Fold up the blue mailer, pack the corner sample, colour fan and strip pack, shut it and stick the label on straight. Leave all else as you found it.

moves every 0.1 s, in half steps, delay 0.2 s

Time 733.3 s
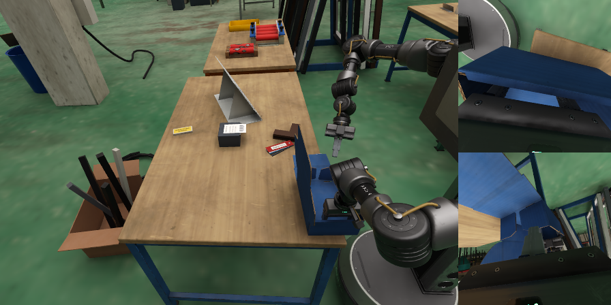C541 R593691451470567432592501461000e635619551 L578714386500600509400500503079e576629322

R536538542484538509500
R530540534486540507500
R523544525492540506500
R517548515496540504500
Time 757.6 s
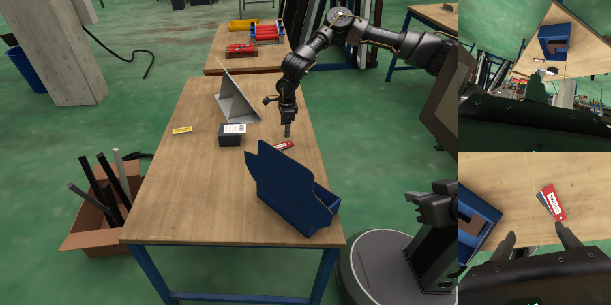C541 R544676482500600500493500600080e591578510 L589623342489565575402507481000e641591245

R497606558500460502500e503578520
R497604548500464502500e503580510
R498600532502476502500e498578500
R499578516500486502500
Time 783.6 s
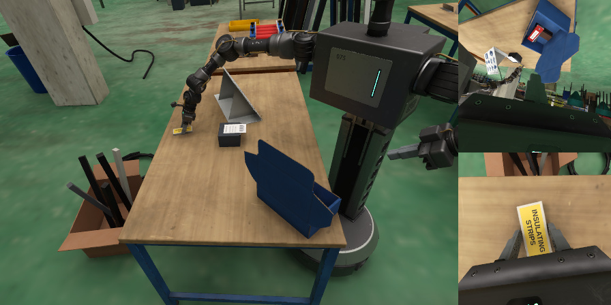C541 R411713547459591492481500598054e486611569 L593623375441565548442507419000e698591341

hold
hold
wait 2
R500488500
R504472495500498500500
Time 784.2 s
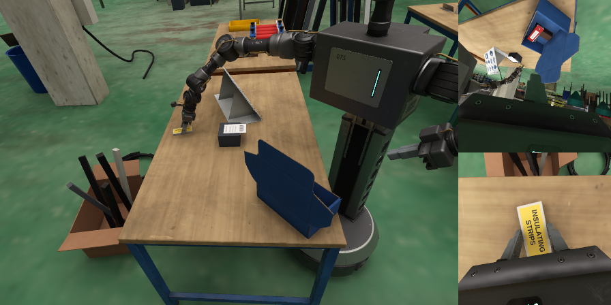C541 R411713547459591492481500598049e486611569 L593623375441565548442507419000e698591341

R522458477500486500500
R546450452500470500500
R565448432500460500500
R573450423500458500500
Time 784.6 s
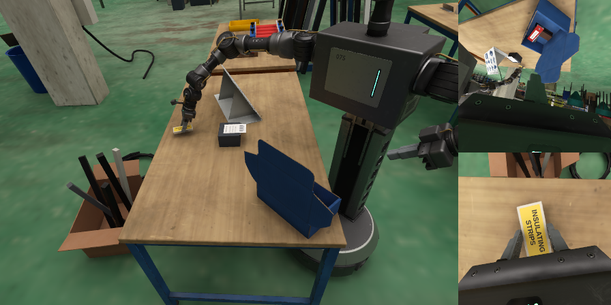C541 R414708544459591490475500597049e487608572 L593623375441565548442507419000e698591341

R577456415500460500500
R578460414500462500500
R582464412498462499500
R583468413500462497500
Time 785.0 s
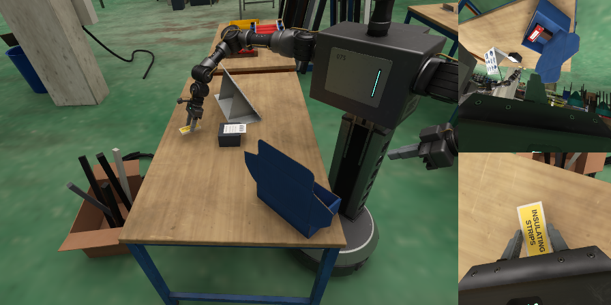C541 R428698529463591479450499586049e492604580 L593623376441565548442507419000e698591341

R585470415500464497500e494490495
R588472412500464500500e488486487
R588478414500464500500
R588480414498464499500
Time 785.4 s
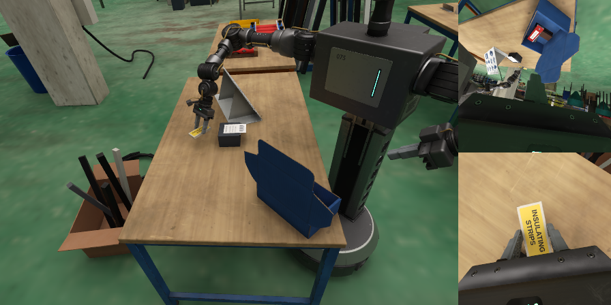C541 R445692512470591471430500571049e493602581 L593623376441565548442507419000e698591341

R588482414500464497500
R589484416500464497500
R589488416500464500500
R591490414500462500500
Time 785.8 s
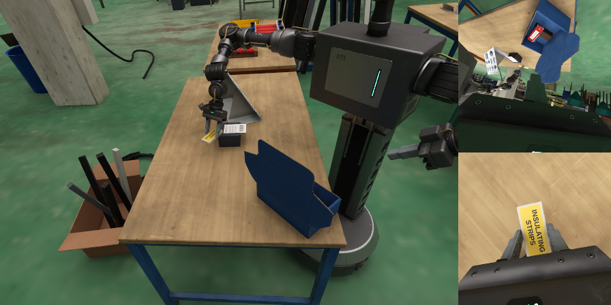C541 R462688495478591464414500552049e490600576 L593623376441565548442507419000e698591341

R591492414500462500500e461492428
R591492414498464499500e463486419
R591494417498464499500
R592494415498464499500
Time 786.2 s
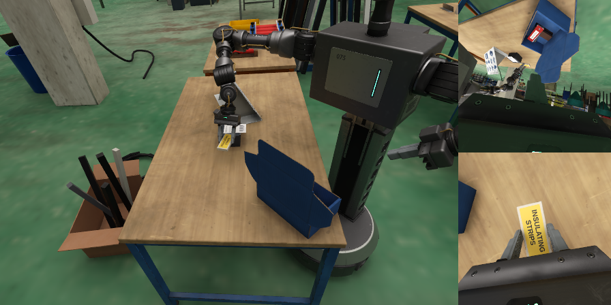C541 R480686478488591460404499529049e483599565 L593623376441565548442507419000e698591341

R590498419500464500500
R591498417500464500500
R591498417500464500500e480498378
R591498417498464499500e487494376
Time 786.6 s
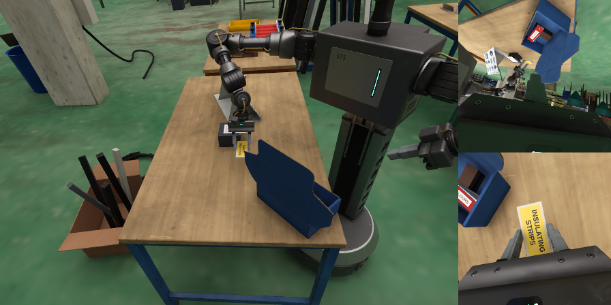C541 R498685461498591458400500504049e476598546 L593623376441565548442507419000e698591341

R591498417498464499500
R590498419500466500500
R590500419500466500500
R590502419500464500500
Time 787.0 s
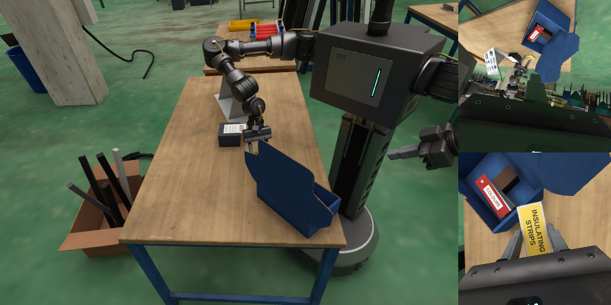C541 R516685445509591459402500480049e474598521 L593623375441565548442507419000e698591341

R588508420498462499500e527506384
R589512423498460499500e532508388
R581520432500458500500e536518402
R567530442500460500500e533528421
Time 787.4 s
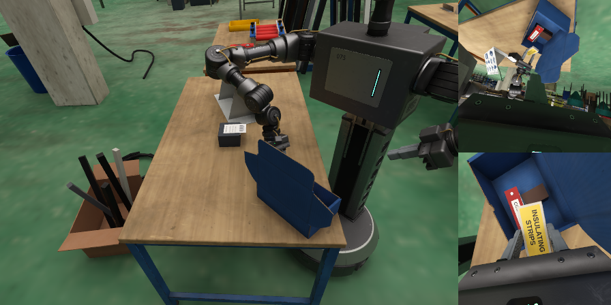C541 R533686429519591462410500456049e478599497 L593623375441565548442507419000e698591341

R540554465500474500500
R516572487
R502566501
R497544503
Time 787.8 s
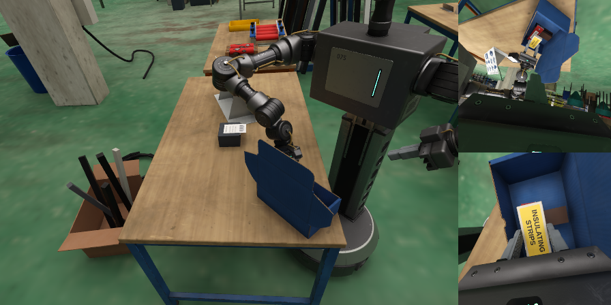C541 R545694419526591468422500437049e484604480 L593623375441565548442507419000e698591341

R499520502
hold
hold
hold
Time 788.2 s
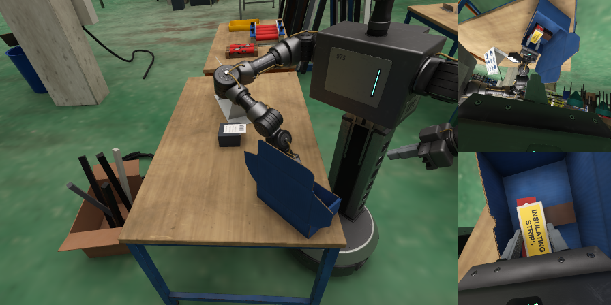C541 R545702419527591467422500437050e485612480 L593623376441565548442507419000e698591341

hold
R497502500500500500512
hold
hold
hold
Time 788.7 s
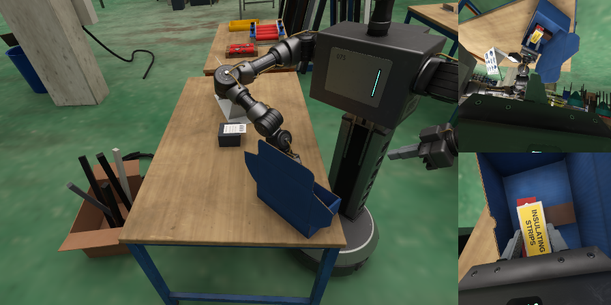C541 R545702419527591467422500437050e485612480 L593623375441565548442507419000e698591341

R502480501 L488516493505504504500
R502446501 L468546479511510512500
R499430507504506495460 L450572466516516519500
R495444522513514485460 L445584459517518520500
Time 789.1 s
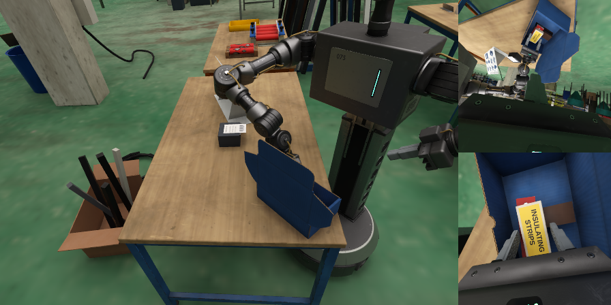C541 R545701419527591467422500437061e485612480 L593624375441564549441507419000e697591341

R492462538521522478460 L444586458517518520500
R488466548523526475460 L444586461516516521500
R489466553522526474465 L443584462518516523500
R486466554522526474500e477482559 L446582462518516523500
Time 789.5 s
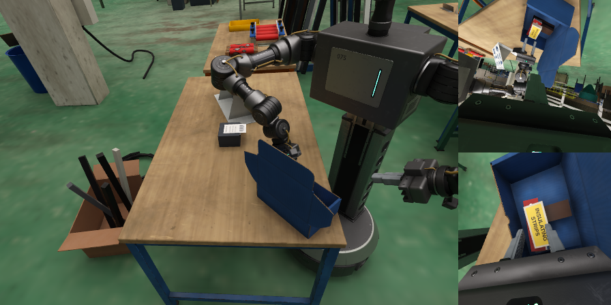C541 R544690423531591471418511444035e482604484 L583639368440550562431508428000e689597337

R486468554523526475500 L447584461519518521500
R483468554523524475500 L445584459517518520500
R480468551522524474500 L444582464519518521500
R477470549522524474500 L444574471518518523500
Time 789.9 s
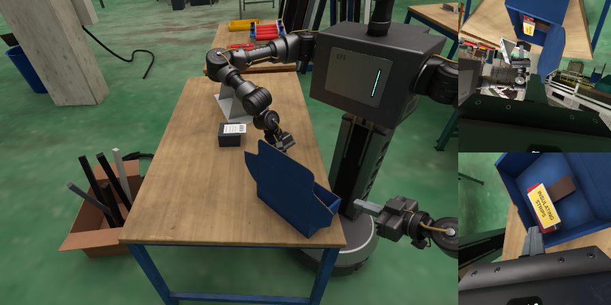C541 R542684432541589477413530461000e478600495 L573653361442535573423506436000e673606332

R477472543522526474500 L455558483516514519500
R475474536523526475500 L475530492509508511500
R474476531523526475500
R472476526522524474500
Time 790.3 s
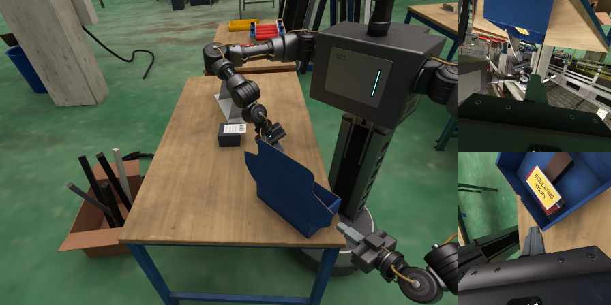C541 R537677443554583483416552485000e475599508 L561670354449516584415501448000e651620331

R470480520522524474500
R467482514522524474500e498498530
R465484510523526475500
R465486507523526475500
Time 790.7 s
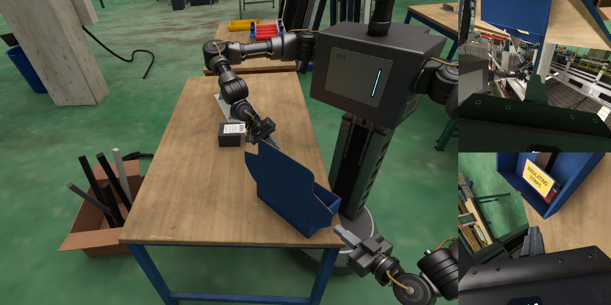C541 R532673448565575485425566508000e474600518 L561671354449514585414500449000e649622332

R465488507522526474500
R465490504522524474500
R463492503522524474500
R465496502522524474500
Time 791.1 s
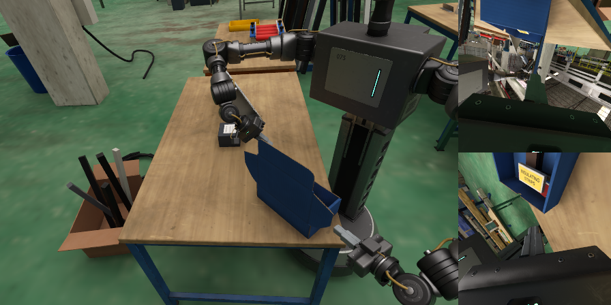C541 R525670450574565484441575531000e474601523 L561671354449514585414500449000e649622332

R466498503522524474500
R466498503523524475500
R466500503523524475500
R467500501522526474500
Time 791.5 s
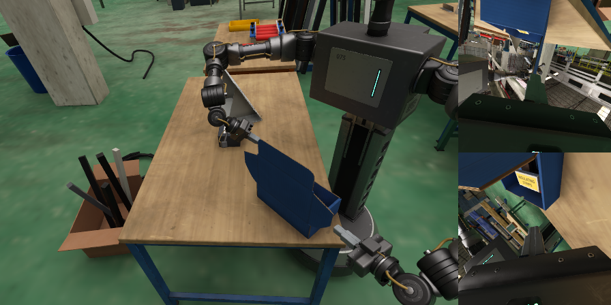C541 R518669450582553480462577551000e474604525 L561671354449514585414500449000e649622332

R467502501522526474500
R469502500522524474500
R470502498523524475500
R470504495523524475500
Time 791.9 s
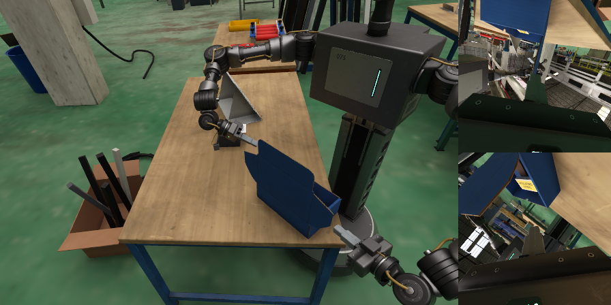C541 R511669451586542472486573567000e474609528 L561671354449514585414500449000e649622332

R470504493522524477500
R471504491522524474500
R473504488522524474500
R473504485522524474500
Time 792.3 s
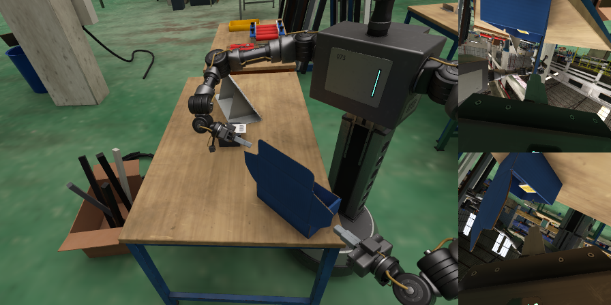C541 R505669450587532464510561578000e475614529 L561671354449514585414500449000e649622332

R476502482523524475500
R477502481523526475500
R480502478523526475500
R481502476522524474500
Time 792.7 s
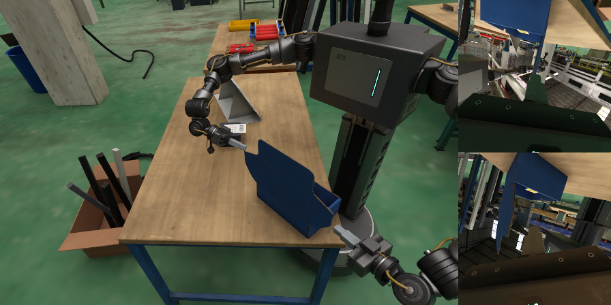C541 R499670447586523454533545583000e476621530 L561671354449514585414500449000e649622332

R484502473522524474500
R485502471523524475500
R488502471523524475500
R490502471523524475500
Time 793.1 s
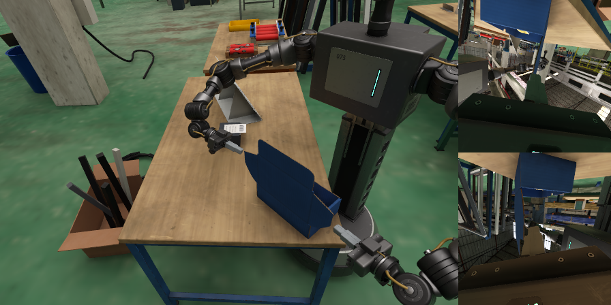C541 R495670442580517443553524582000e479628532 L561671354449514585414500449000e649622332

R495502478517520480500
R498502487509512489500
hold
hold
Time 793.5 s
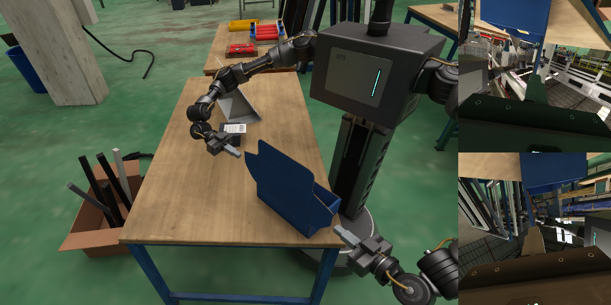C541 R493671437574514434566504575000e482636534 L561671354449514585414500449000e649622332

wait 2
R502498501 L502500501
hold
R502500501 L503498500
hold
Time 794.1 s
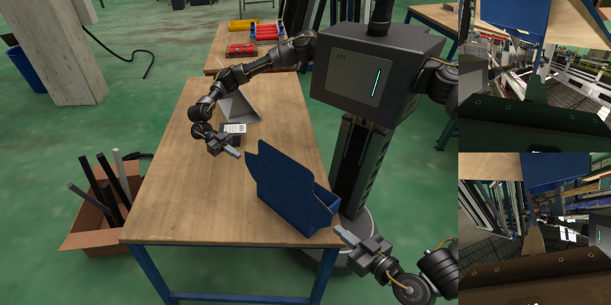C541 R493671436572514432568500573000e482637535 L561671354449514585414500449000e649622332

hold
hold
hold
Re494484508
Re490470512
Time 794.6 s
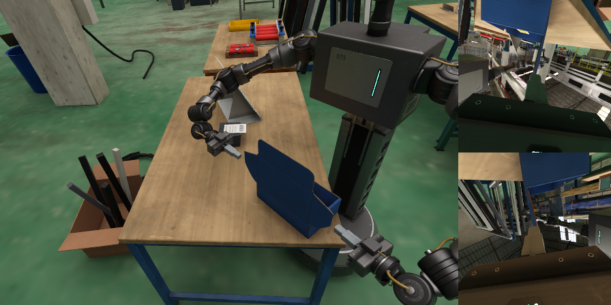C541 R494671437572514432568500573000e482637535 L561671354449514585414500449000e650622332

Re488464514
Re491468508
Re490468505
Re492466504
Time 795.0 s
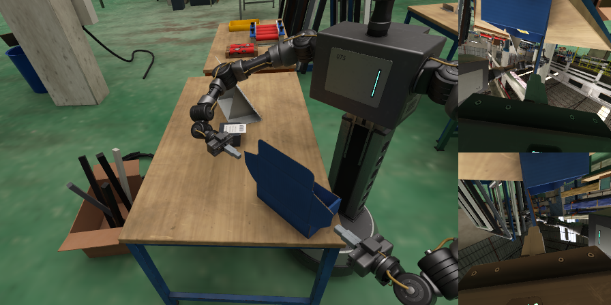C541 R494671437572514432568500573000e480632537 L561671354449514585414500449000e650622332

Re490472497
Re491472495
Re492472494
Re492472488
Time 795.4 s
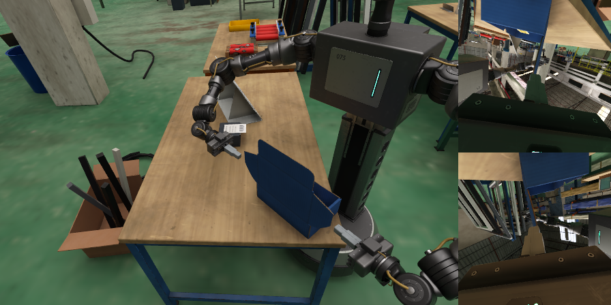C541 R494671437572514432568500573000e478626537 L561671354449514585414500449000e650622332

Re491472482 L500500500
hold
hold
hold
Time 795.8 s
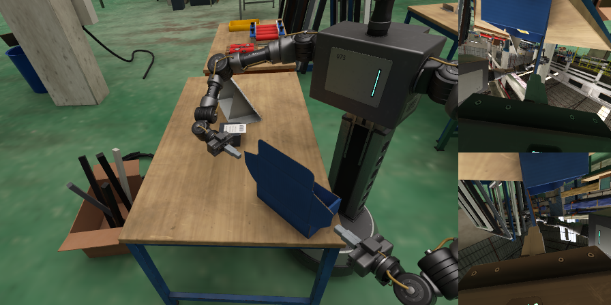C541 R494671437572514432568500573000e477620535 L561671354449514585414500449000e649622332

hold
R510500495 L497500510
R517500489 L492500519
R524498484 L489500525
R523498485 L489498525
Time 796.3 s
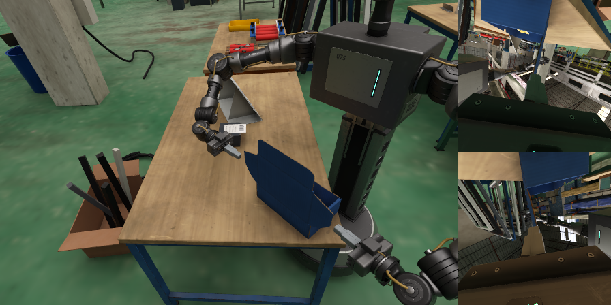C541 R494671436572514432569500573000e476620534 L561671354449514585414500449000e650622332

R525498495 L499498526
R526500506 L512498526
R534500513 L521500531
R538498514500502500500 L523500535499498502500
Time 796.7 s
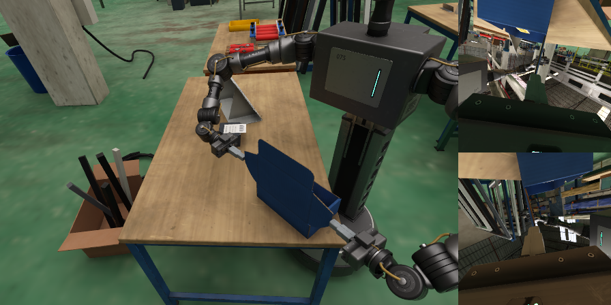C541 R498671434572514432569500573000e476620533 L559671359449514585414500449000e650622332

R545498512500506500500 L521500541500494500500e541494501
R549498507500510500500 L517500545500490500500
R553498503500512500500 L513500550500488500500
R552500497500514500500 L508500549500486500500
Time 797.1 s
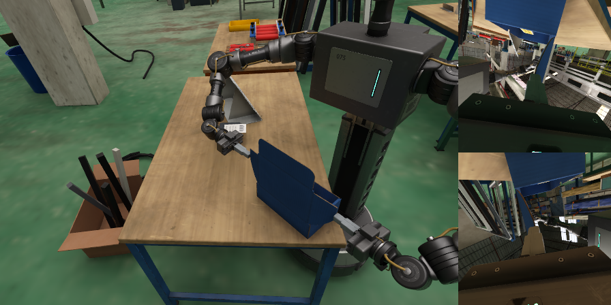C541 R504671437571514431570500571000e477619538 L564671364448514584415500447000e657622332

R549500492501512498500e502502510 L503498549500488500500
R546500486500510500500e500502497 L498498548500490500500
R545498481500506500500 L490498549500494500500
R543500476 L487500547500496500500
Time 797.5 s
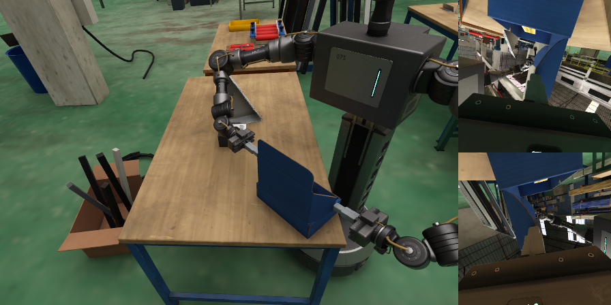C541 R514671437564514425576500565000e478619542 L566671374441514579420500440000e665622333

R541500470 L480500546
R532500472 L479500537
R501498498 L499500502
R467500530 L522500464
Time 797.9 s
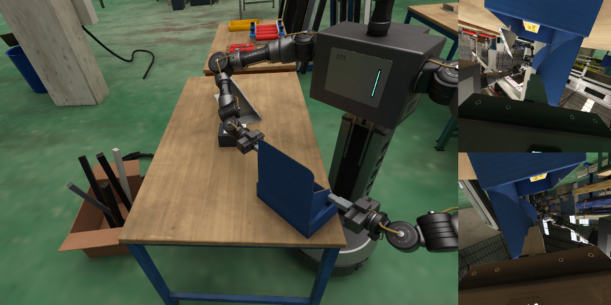C541 R523671433562514423578500563000e477621539 L563670383438514577422500437000e665624333

R446500549 L534500437
R442500548 L533498433
R437500541e504484532 L525500430
R429502529500500500540e502486520 L515502426500500500540
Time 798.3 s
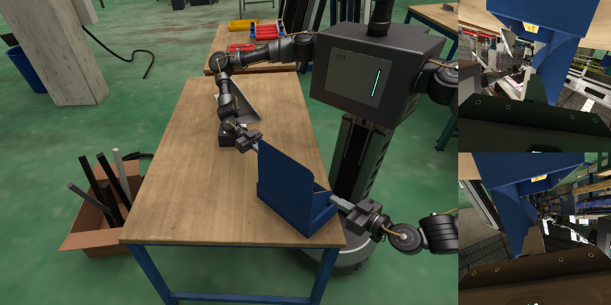C541 R519671436562514423578500563000e478620542 L566670379438514577422500437000e667624333

R429502503502500501540e497490495 L490502428498500499540
R431500476502500501540 L463500435497500497540
R431500458503500503540 L442500441497500497540
R435502456503500503531 L442502448497500497539
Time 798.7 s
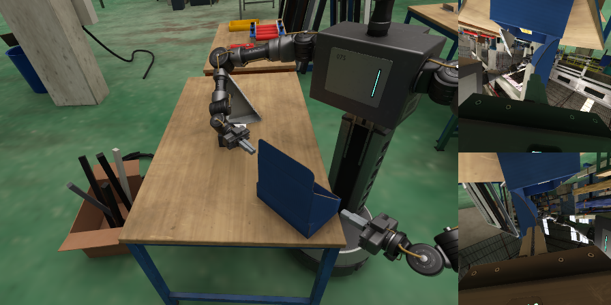C541 R506671442562515423578500563010e478617546 L569671365438515577422500437003e668622333

R458500470503502503500 L460500466
R485500487 L483498486498500499500
R498498499
hold
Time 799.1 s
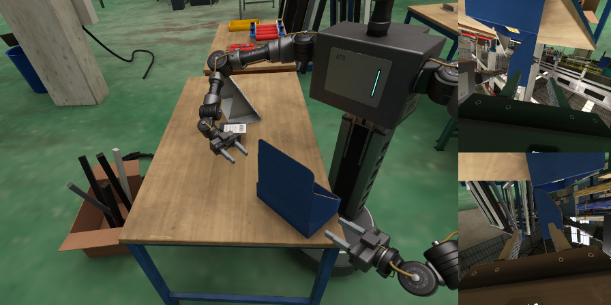C541 R494671434562517424578500563056e477618538 L558671354438517577422500438056e657622332

hold
R523502488 L492502525
R545500478 L486502548e500500500
R560498472 L483500564
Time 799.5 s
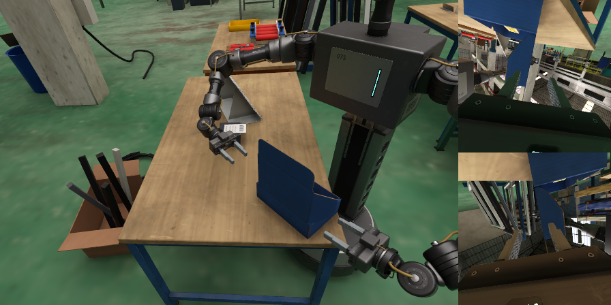C541 R493671434561517423578500562056e477618538 L558670354438517577422500438056e656622332

R559498471 L483498564
R559500471e498504477 L483498564
R557502472e498502475 L486500564
R557500472 L487500562
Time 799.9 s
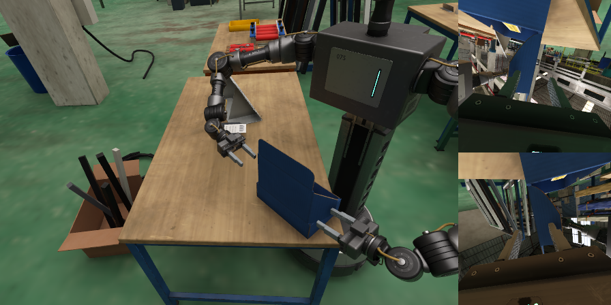C541 R502671429561517423578500562056e477619536 L555671363438517577422500437056e656623332

R554500470 L484500560
R548498462 L474498556
R543500452 L462500554
R541500448 L456500552
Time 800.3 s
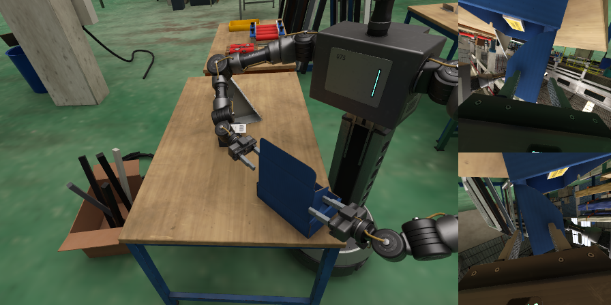C541 R514671423561517423578500562056e476620531 L552671377438517577422500438056e654625333

R538500448500500500460e501508449 L457500548500500500460
R519498459500500500460 L466500528500500500460
R499498470500500500460 L472500505500500500460
R487500478500502500470 L476500488500498500462e479494500
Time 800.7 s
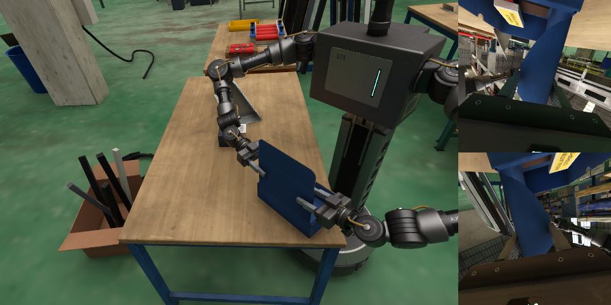C541 R522671414562517423578500563055e477623522 L544671387439517577422500438057e647628334

R486500483 L478498489
R492500488 L485500493
R494500498500500500539 L495500496500500500537
R494500513 L512500492
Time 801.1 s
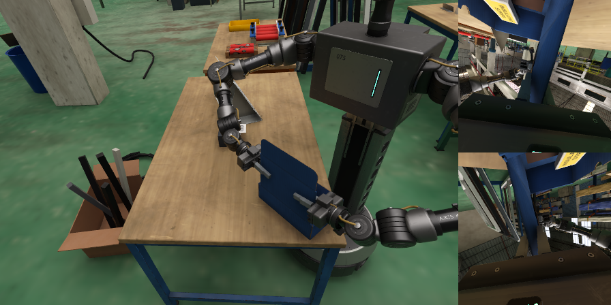C541 R521671409561517423578500562011e477623518 L539671387439517577422500438013e642628334

R490500531 L527500484
R477500552 L547500466
R466500568 L560500451
R451500587e498478577 L574500434
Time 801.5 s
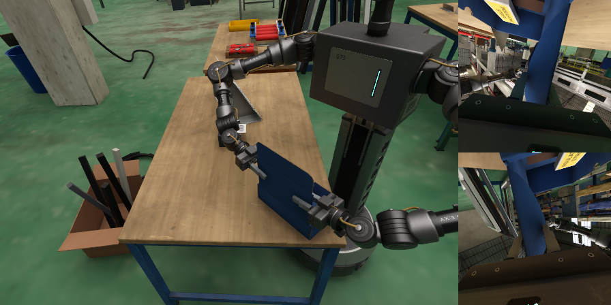C541 R520671411562517423578500562040e477623520 L541671385439517577422500438038e644628334

R441502589502498501540e500478571 L574494424500500500540
R434518538505494504540e497482516 L536464436503496503540
R431538476509490508536 L488430458506492505530
R426550433512488510500 L455408470509488508500
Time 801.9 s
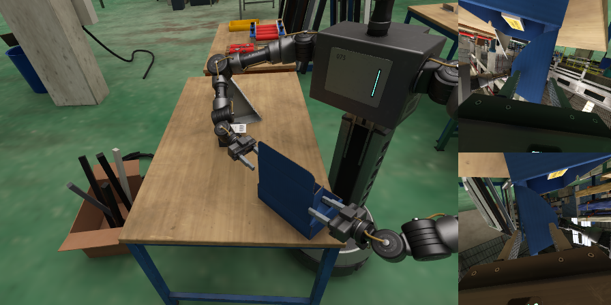C541 R511671426561518423578500562064e476619533 L554670373438517577422500437064e656624332

R428554424514488512500 L449406470509488508500
R461552425514488514500 L451406472508488509500
R498548425514488514500 L454404474508488509500e488480495
R533550421514488514500 L455404475509486508500
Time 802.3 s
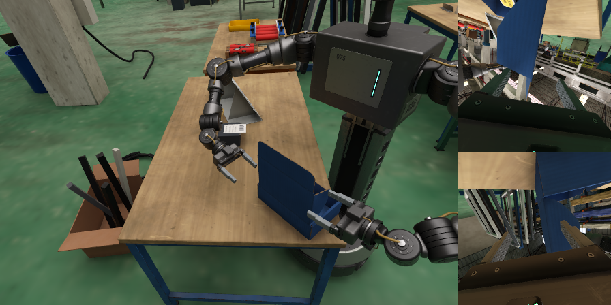C541 R497680418566527430573500568100e476621519 L549655366433511573427500432094e658621332

R551552418514488517500 L454406477509486508500
R561550418514488517500 L450422507
R564544418513490516500 L447438541
R565536419509492511500 L442464569
